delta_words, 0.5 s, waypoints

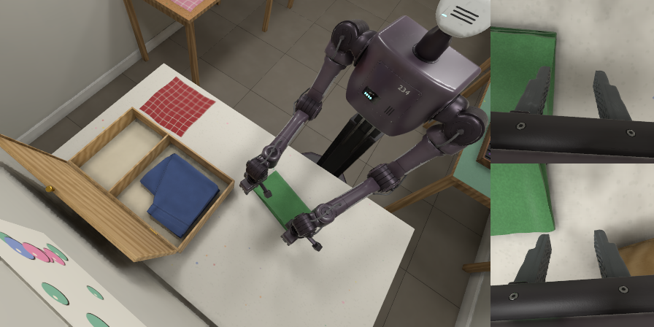R 124 1119 403, 0 100 0, -78 1 -63, 45. L 283 1120 204, 0 100 1, -78 1 -62, 45. Base. Camera 1208, 8 90 42, 100 -9 0

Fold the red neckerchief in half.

R right 53 down 13 away 99 ccw 1 close 3 L right 55 down 12 away 107 ccw 1 close 3 B500500500
